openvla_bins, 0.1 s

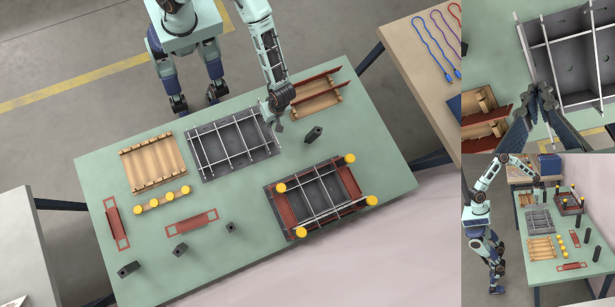R 161 -129 1165, -1 22 98, -93 36 -9, 3. Base. Camera 2031, 2 -22 -98

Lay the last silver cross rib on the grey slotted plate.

128 129 132 128 128 128 0 128 128 128
